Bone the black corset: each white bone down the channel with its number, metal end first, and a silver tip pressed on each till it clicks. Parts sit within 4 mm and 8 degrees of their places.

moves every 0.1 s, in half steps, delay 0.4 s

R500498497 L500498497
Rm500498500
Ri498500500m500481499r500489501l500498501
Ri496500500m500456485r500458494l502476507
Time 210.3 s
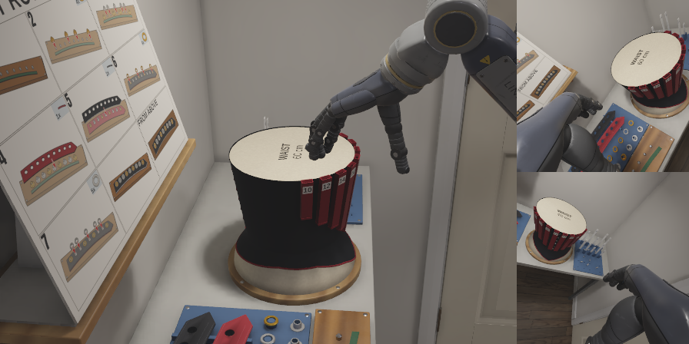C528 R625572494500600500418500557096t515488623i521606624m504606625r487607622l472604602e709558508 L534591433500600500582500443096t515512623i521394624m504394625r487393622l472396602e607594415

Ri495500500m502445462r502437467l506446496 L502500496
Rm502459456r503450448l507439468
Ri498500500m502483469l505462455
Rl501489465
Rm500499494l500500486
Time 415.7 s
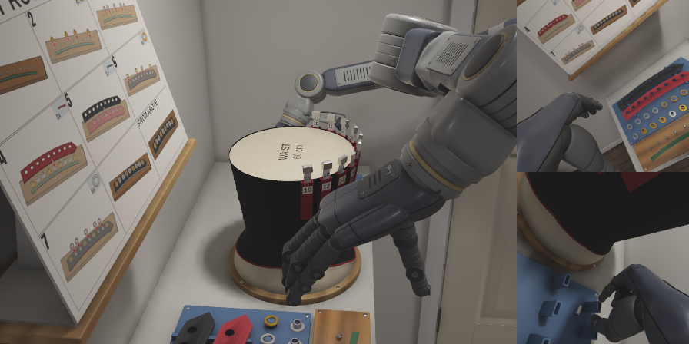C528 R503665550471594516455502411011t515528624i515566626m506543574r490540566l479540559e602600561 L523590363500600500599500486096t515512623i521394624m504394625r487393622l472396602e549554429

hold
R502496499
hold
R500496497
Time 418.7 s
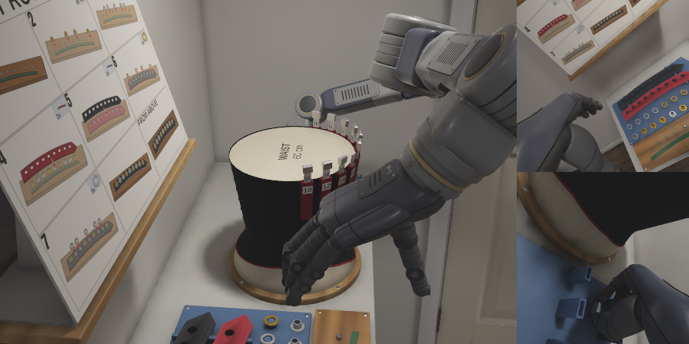C528 R502676551470594518454502411007t515531624i516562626m506543574r490540566l479540559e600605557 L523590363500600500599500486096t515512623i521394624m504394625r487393622l472396602e549554429

Ri501493497
Rt501509498i501493498m500500497r500500497
Ri501492498m500500497r500500497l501501498
R502494499m500500497l501501498
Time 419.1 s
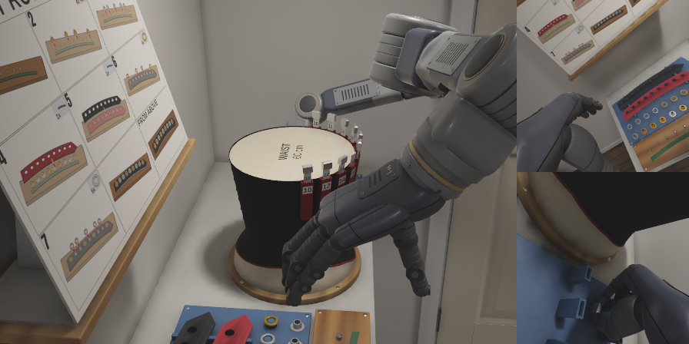C528 R502676550470594518454502411005t515531624i516559625m506544574r490540565l479540559e600605557 L523590363500600500599500486096t515512623i521394624m504394625r487393622l472396602e549554429

R502480499t500508498m500500497r500500497l501501498
R508460501m500500497r500500497l500500498e510482518
R540444508e544478534
R577440515m500500497r499501498l500500498e581482542
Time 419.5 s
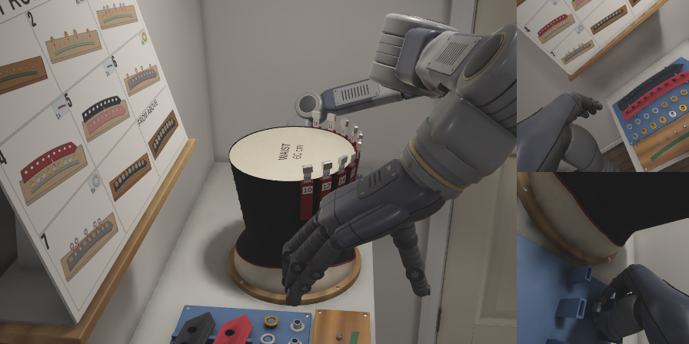C528 R502676551471594518454502411004t515532624i516560625m506544570r490540561l479540556e600605557 L523590363500600500599500486096t515512623i521394624m504394625r487393622l472396602e549554429

R603454518e603492534
R612480519m500500497l500501498e607502520
R596524516m500501498r500501499e585520500
R573562513e557534484
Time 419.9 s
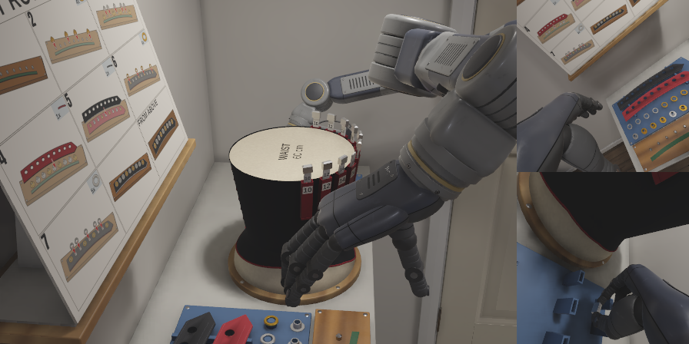C528 R508667552470594518454502411004t515532624i516560625m506544567r491540558l479540553e605602562 L523590363500600500599500486096t515512623i521394624m504394625r487393622l472396602e549554429

R541566505e526532481
R514550501t501506498i501494498m500500499r500501499e501524486
R503526497t500502500i500498500m500499500r500501500e492512494
Rt500499500i500501500r500499500
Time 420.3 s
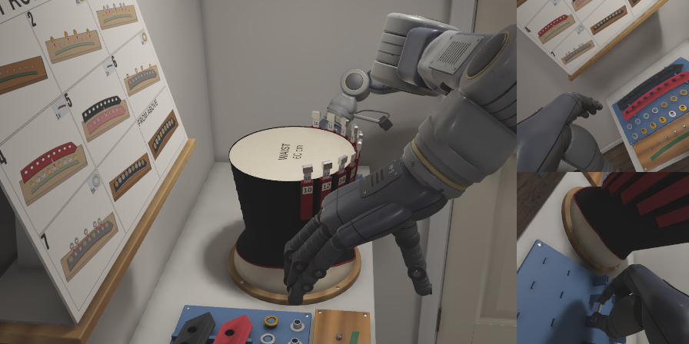C528 R529667556470594518454502411005t515532624i516560625m506545564r490541557l478541551e627603566 L523590363500600500599500486096t515512623i521394624m504394625r487393622l472396602e549554429

R502498499t500498500i500502500m500500501r500499501
Rt500497500i500503500
hold
Ri499503500m500500502r500500502l500499501
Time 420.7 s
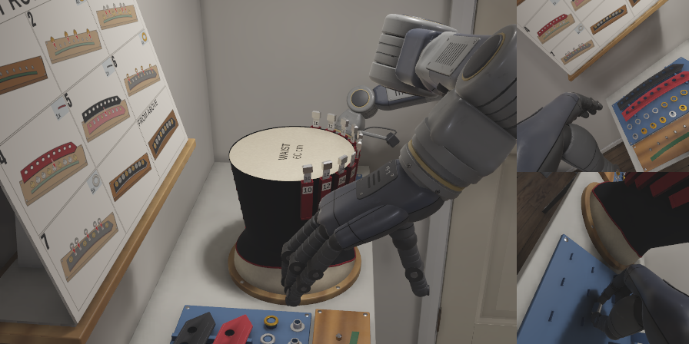C528 R532677557470594517454502411006t515532624i515560626m507544563r490542556l478541551e631608563 L523590363500600500599500486096t515512623i521394624m504394625r487393622l472396602e549554429

Rl500499502
Rm500500502
Ri500501500m500498503r500499504l500500503
Rm500499504r500499504l500500503
Rr500500504l500500503
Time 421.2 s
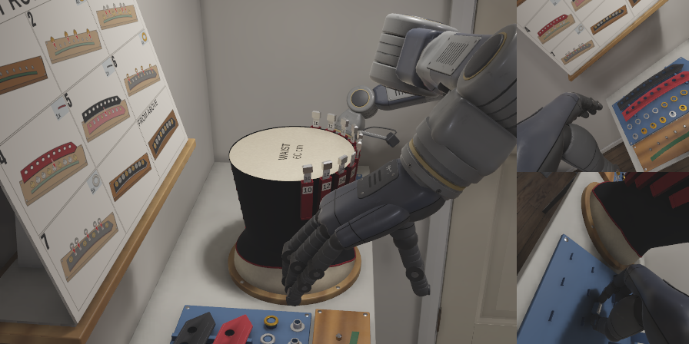C528 R532677557470594518454502411010t515529624i515563626m507545564r490541557l478541551e630608563 L523590363500600500599500486096t515512623i521394624m504394625r487393622l472396602e549554429

Rm500500502r500501503l500500503
Rm500500502r500500502
Rm500500502r500500502
R502496499t500504500i500496500m499501504l501499502
R502480499500504500500t501504499i501496499
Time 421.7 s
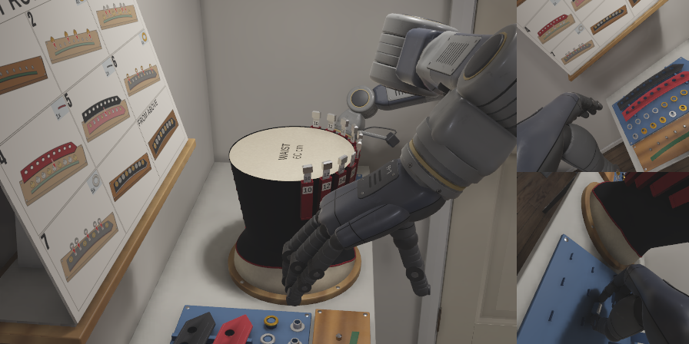C528 R532677557470594518454502411011t515529624i515566626m507543569r490540563l478540556e630608563 L523590363500600500599500486096t515512623i521394624m504394625r487393622l472396602e549554429

R500464497499512498500t500503500i500496500r500500501
R500466497496534498500t500503499i500496499
R502476499493556495500t500500501i500499500e523482509
R500480500493566495500t500503499i500497499r500500499
R498480501493570495500t500499500i500501500r499500500
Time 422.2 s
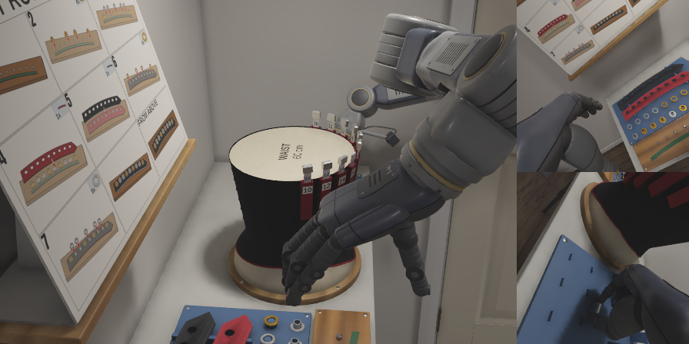C528 R532675557471594518453502412007t515531624i515563625m506544573r490540565l479540559e631608564 L523590363500600500599500486096t515512623i521394624m504394625r487393622l472396602e549554429

R498482501489570496500
R500484503489570499500i500502501
R501486504490570500500
R501488507490572500500
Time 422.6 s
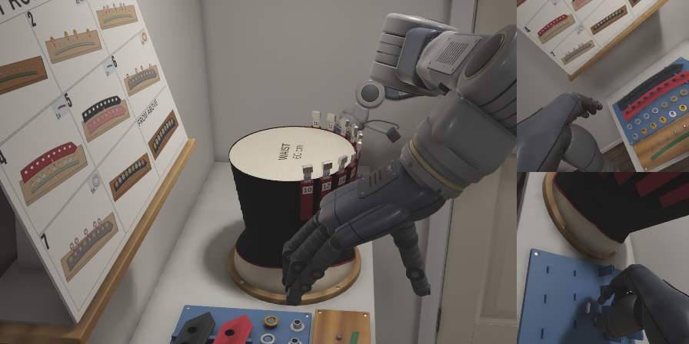C528 R533669557481595523425501434004t515533624i516560625m506544574r490540566l479539559e635604566 L523590363500600500599500486096t515512623i521394624m504394625r487393622l472396602e549554429

R502494506491572502500
R500502503494566502500r501500500
R499512498496548501500
R499520496497528500500
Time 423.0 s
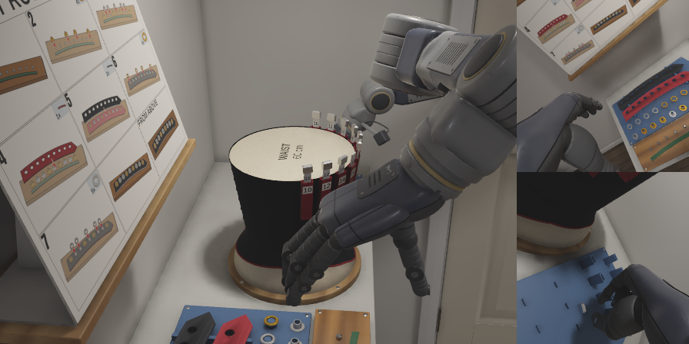C528 R533666558495597522402499480006t515532624i516561626m506544574r490540566l479539559e637607563 L523590363500600500599500486096t515512623i521394624m504394625r487393622l472396602e549554429

R500516497498514501500
hold
hold
hold
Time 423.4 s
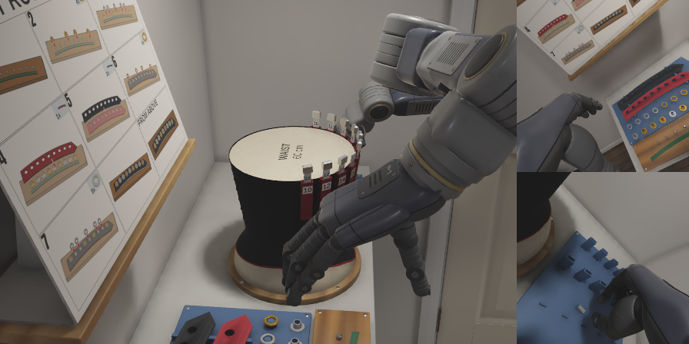C528 R533667558503599516403498526006t515532624i516561626m506544574r490540566l479539559e635619554 L523590363500600500599500486096t515512623i521394624m504394625r487393622l472396602e549554429

R501514494502496499500e495498504
R501528492e496500501
R501532492502496499500e498506494
R501528494
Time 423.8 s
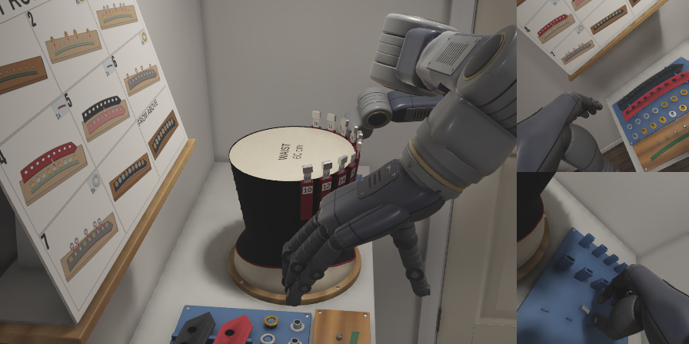C528 R532669558503599515405498532006t515532624i516561626m506544574r491540566l479539559e634621552 L523590363500600500599500486096t515512623i521394624m504394625r487393622l472396602e549554429

R502518496
hold
hold
hold
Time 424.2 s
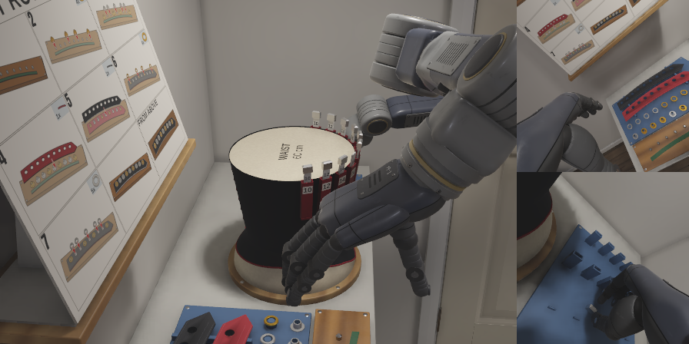C528 R532674557503599516404499529006t515532624i516561626m506544574r491540566l479539559e634622552 L523590363500600500599500486096t515512623i521394624m504394625r487393622l472396602e549554429

Rt500504500i500495500
hold
Ri501494500
Rt500503501i501494500
Rt500503500i501494499
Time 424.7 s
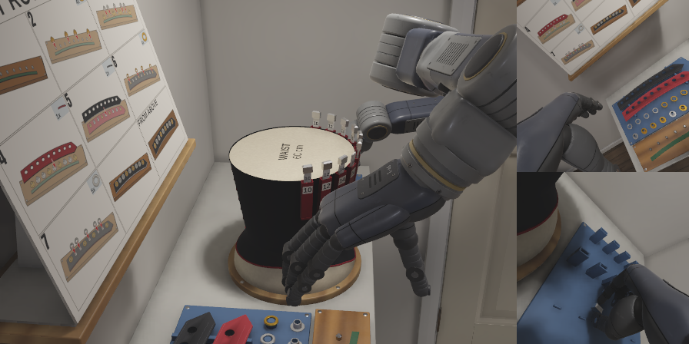C528 R532676557504599516404499529006t515532624i516561626m506544574r491540566l479539559e634623551 L523590363500600500599500486096t515512623i521394624m504394625r487393622l472396602e549554429

Rt500502499i500496498
Rt501506497i501493497m501499498r500500498l500500499
Rt501510496i501491496m501500497r500500497l500500497
Rm500500497l501500497
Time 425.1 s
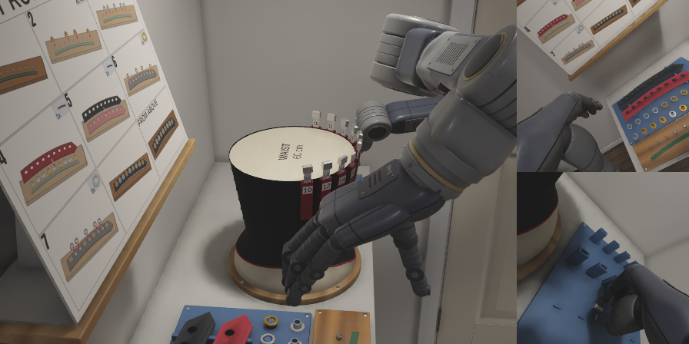C528 R532676557504599516404499529000t515536625i516555627m506544574r491540566l479539559e634623551 L523590363500600500599500486096t515512623i521394624m504394625r487393622l472396602e549554429

Rm500500497r499500497
R502488499500498500500m500500497r499500497l501501498
R502468499500496500500m500500497l500500498
R503442500500484500500m500500497r500500497l500500498
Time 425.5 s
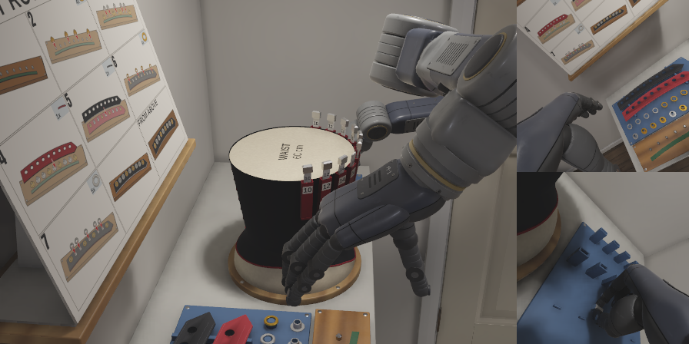C528 R532676557504599516404499529000t515536624i516554625m507544572r491540564l479539557e634623551 L523590363500600500599500486096t515512623i521394624m504394625r487393622l472396602e549554429

R503414497500466500500m500500497l500500498
R503398495499452498500e507422565
R505392491499446498500m500500497r500501497l500501498e504412564
R506394485499444498500e499416552
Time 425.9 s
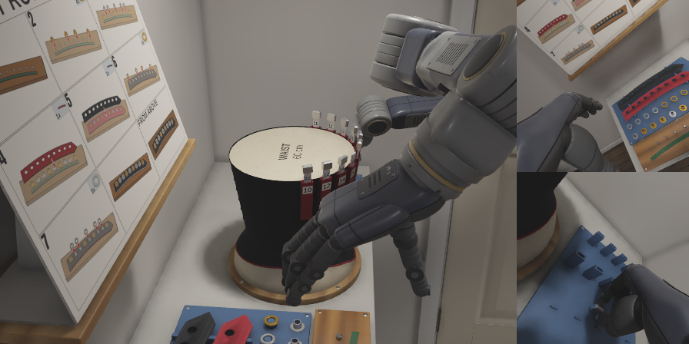C528 R532672557503599516403499526000t515537624i516554625m506544568r490540561l479540555e634622552 L523590363500600500599500486096t515512623i521394624m504394625r487393622l472396602e549554429

R503396479499442498500e495424541
R504398473500440500500m500501498r500501499l500501499e487432531
R506402469502440499500
R508408462502440499500
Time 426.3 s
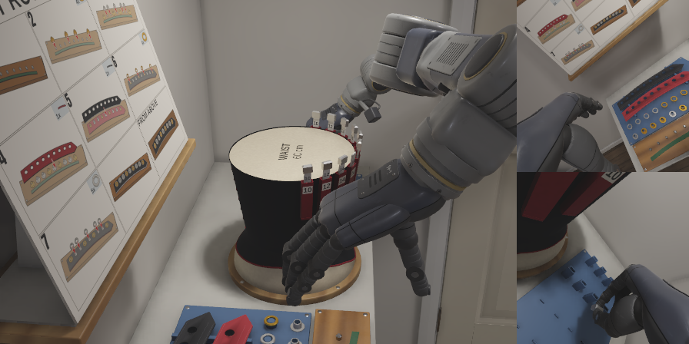C528 R533650556498599517400500491000t515537624i516554625m506544565r490541558l478541552e636607564 L523590363500600500599500486096t515512623i521394624m504394625r487393622l472396602e549554429

R508414457499438498500t502509497r500502499
R509420451499438498500
R510426443500438500500e452464508
R511434434502438499500e444466505
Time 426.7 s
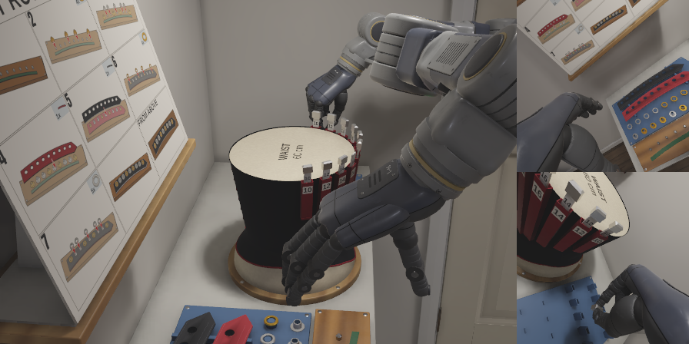C528 R533629550492598516414501449000t515537624i516554625m506545563r490542556l478542551e634592571 L523590363500600500599500486096t515512623i521394624m504394625r487393622l472396602e549554429

R511442429502438499500e438468500
R510452421502440499500e434472495
R513460415502440499500e433480491
R513468409500440500500e428484484
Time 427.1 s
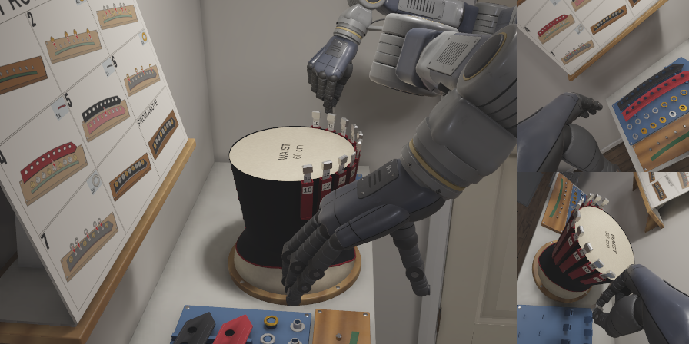C528 R535614541486598511442501419000t515537624i516554625m506545563r490543556l478542551e626584573 L523590363500600500599500486096t515512623i521394624m504394625r487393622l472396602e549554429

R513474406500440500500e427482480
R515478405500442500500e419484471
R514482403500442500500e415482463
R513488406501440502500
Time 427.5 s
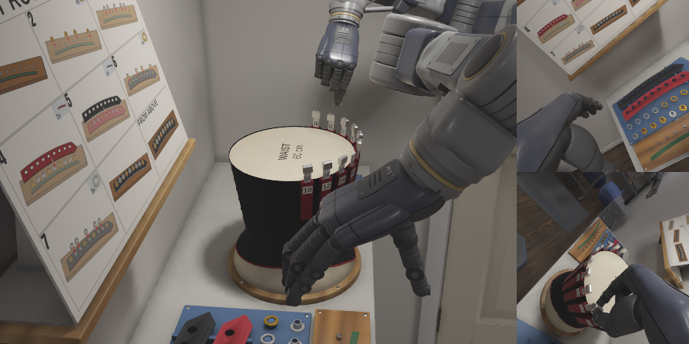C528 R537602521483598505490503401000t515537624i516554625m506545563r490543556l478542551e613578572 L523590363500600500599500486096t515512623i521394624m504394625r487393622l472396602e549554429

R512492407501438502500
R510500414501438502500
R508516421500440500500e426494439
R505530444500452500500e445500449
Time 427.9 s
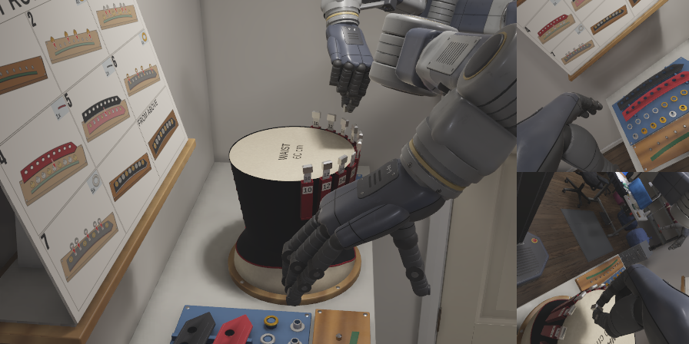C528 R540598500482598497535504406000t515537624i516554625m506545563r490543556l478542551e596575567 L523590363500600500599500486096t515512623i521394624m504394625r487393622l472396602e549554429

R500538474501470502500
R499530496501486502500
R503514503
hold
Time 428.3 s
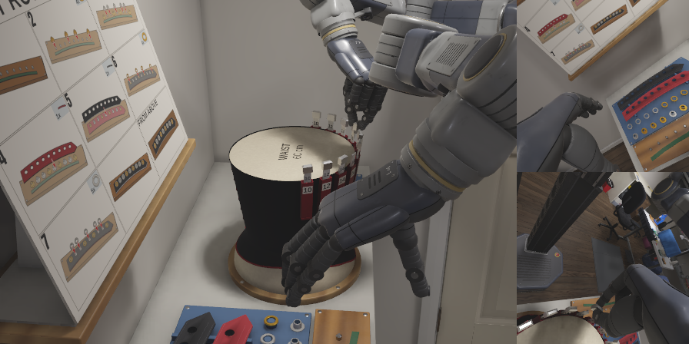C528 R541599484484598491569505428000t515537624i516554625m506545563r490543556l478542551e579573555 L523590363500600500599500486096t515512623i521394624m504394625r487393622l472396602e549554429

hold
hold
R497506500499494498500
R496512501499488498500
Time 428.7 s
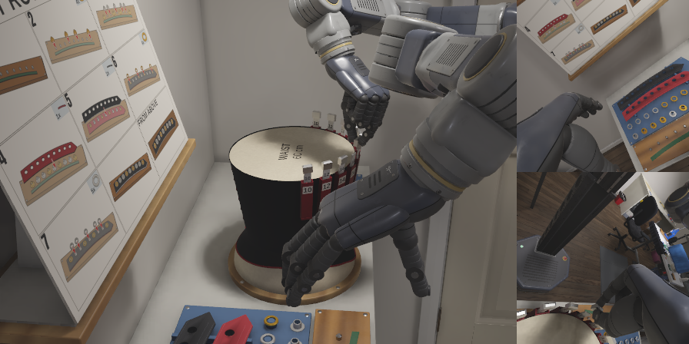C528 R541605481485598489579505439000t515537624i516554625m506545563r490543556l478542551e575575551 L523590363500600500599500486096t515512623i521394624m504394625r487393622l472396602e549555429

R497514503499488498500e494498492
R497514503500490500500e497492497
R498510501498492501500e500490500
R501508502e497488500
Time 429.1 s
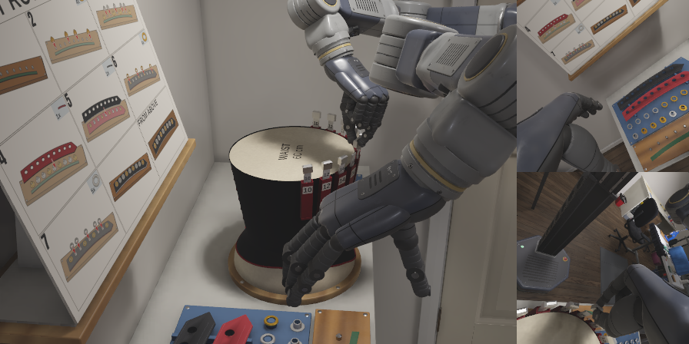C528 R540606481486598488581505441000t515537624i516554625m506545563r490543556l478542551e575576551 L523590363500600500599500486096t515512623i521394624m504394625r487393622l472396602e549555429

R501506502500500500500
hold
hold
hold
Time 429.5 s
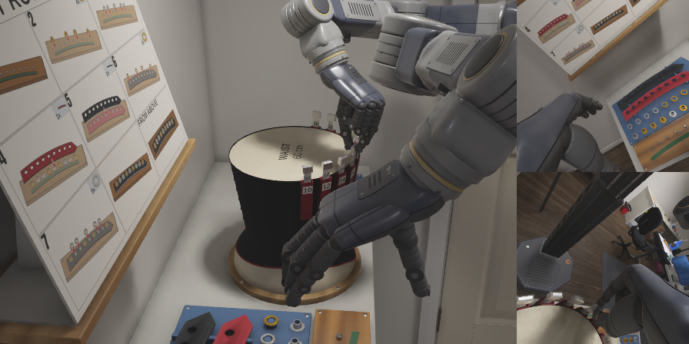C528 R539609481487598486585504447000t515537624i516554625m506545563r490543556l478542551e574575550 L523590363500600500599500486096t515512623i521394624m504394625r487393622l472396602e549554429

R503500500
hold
R503502500
hold
R503502500
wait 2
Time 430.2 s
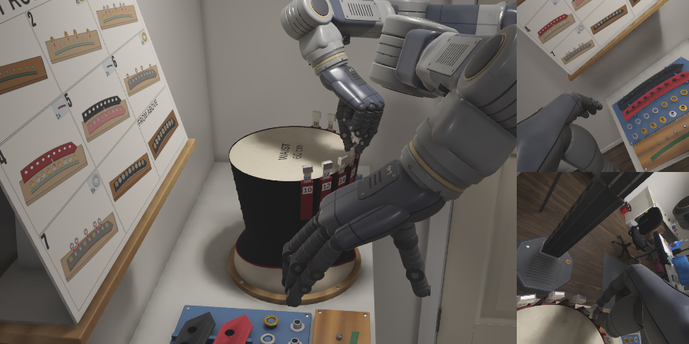C528 R539610481487598486585504447000t515537623i516554625m506545563r490543556l478542551e574574550 L523590363500600500599500486096t515512623i521394624m504394625r487393622l472396602e549554429

R501504502t501511497i502489496
R501506502t502518493i503482492m500500501r499500501
R501508502t503521492i504479491
R501510502i501478490
R501512502r500500499
R500514500t506519493m500500499
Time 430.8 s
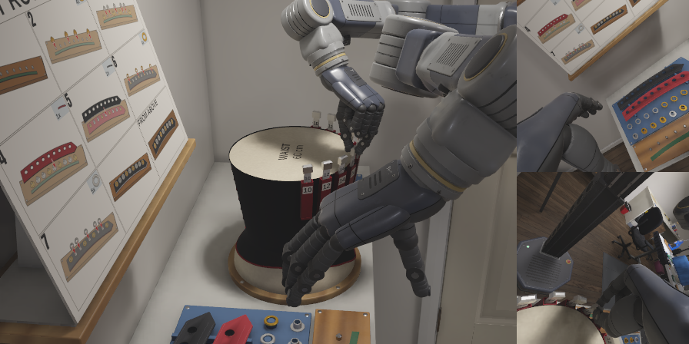C528 R540610481487598486585504447000t515537623i516554625m506545563r490543556l478542551e575574550 L523590363500600500599500486096t515512623i521394624m504394625r487393622l472396602e549554429

R500514500
hold
hold
R499504498t507518493i502481491
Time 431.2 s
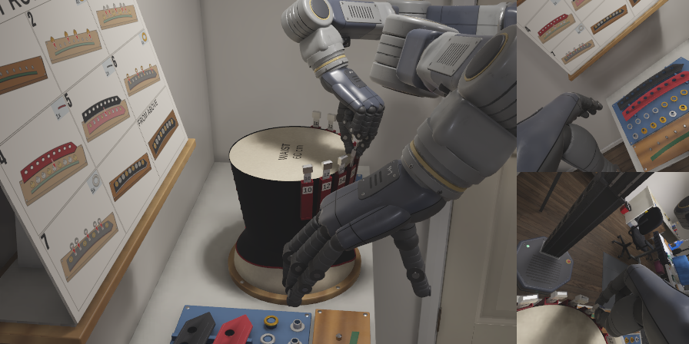C528 R540611482487598486585504447000t513539623i518554626m506545563r489543557l478542551e575575550 L523590363500600500599500486096t515512623i521394624m504394625r487393622l472396602e549554429

R502498499t507515495i502484493
Rt507513496i501485494
Rt506511496i500486494
Rt505510497i499487495
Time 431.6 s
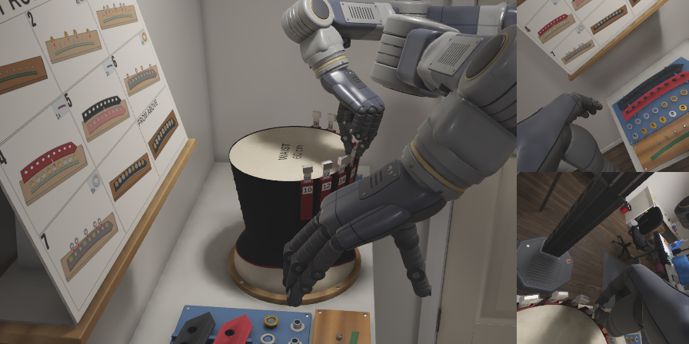C528 R540611482487598486585504447000t513539623i518554625m506545563r490543556l478542551e575575551 L523590363500600500599500486096t515512623i521394624m504394625r487393622l472396602e549555429

Ri500489496
Rt504508498i500492497
Rt501503499i501497499
Rt499500500i501500500
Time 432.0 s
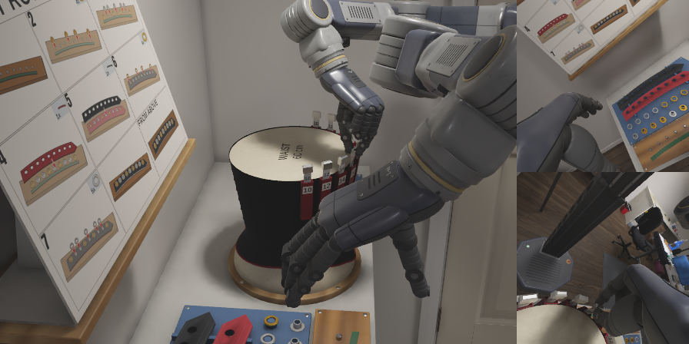C528 R539611482487598486585504447000t515538623i518554626m506545563r490543556l478542551e575575550 L523590363500600500599500486096t515512623i521394624m504394625r487393622l472396602e549555429

R502500499t500498500i501502500
Rt500497500i501503500
Rt500496500i501504500
Rt500494500i499507500m500499505r500498504l501498504
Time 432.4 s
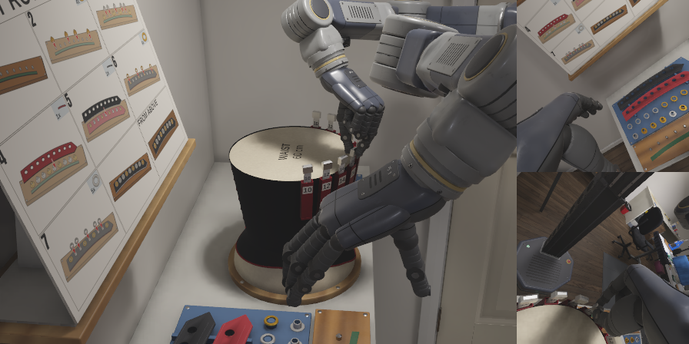C528 R540611482487598486585504447000t515537624i516554626m506545563r490543556l478542551e575575550 L523590363500600500599500486096t515512623i521394624m504394625r487393622l472396602e549554429

Rt500497500m500498507r500499503l500499503
Ri498503499m500499508r500498507l501498506
Ri499501500m500500503r500500504
R503498500i499500500m500500502r500500504l500500503
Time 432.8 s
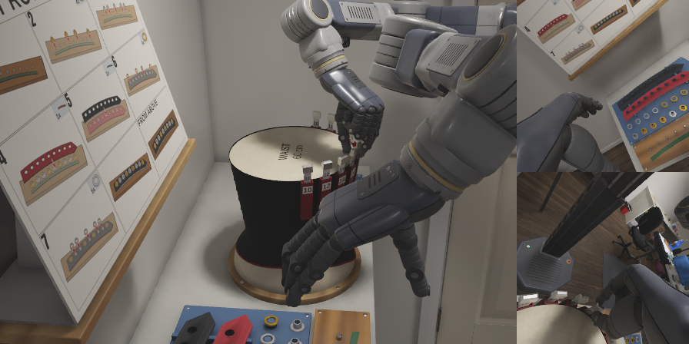C528 R539611482487598486585504447004t515533624i518559626m506545563r490543556l478542551e575575550 L523590363500600500599500486096t515512623i521394624m504394625r487393622l472396602e549554429

R504488499502500499500i499500500m500500502r500500502l500500502
R505474496503500497500r500500502
R505460493511500491500m500500502e481464480
R504452492517502483500m500500502r500499501l501500501e470442467 Le501494502
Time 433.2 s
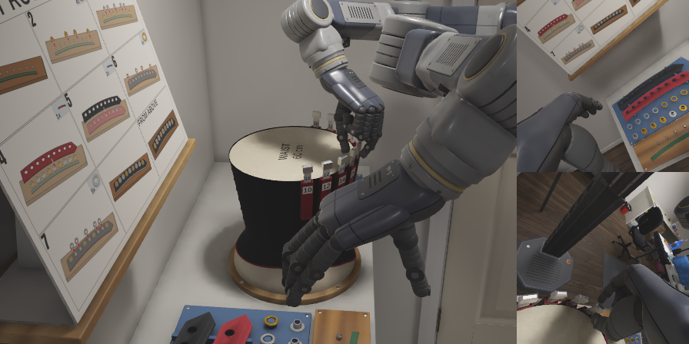C528 R539611482487598486585504447008t515531624i516564626m507544570r490541563l479539557e575575550 L523590363500600500599500486096t515512623i521394624m504394625r487393622l472396602e549554429

R502462490517502483500r500499501e472444466
R502478493513500487500e480464472 Le500508500
R502490496506500492500e489478483
Re498494494
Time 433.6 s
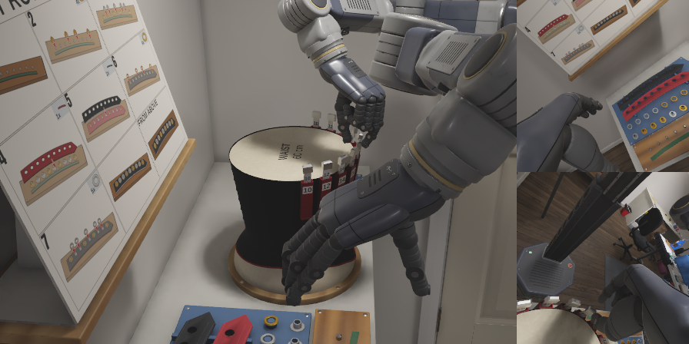C528 R540604481492599492585503447008t515531624i515563625m507543573r490541565l478539559e573571548 L523589363500600500599500486096t515512623i521394624m504394625r487393622l472396602e549554429

hold
hold
hold
R503500500
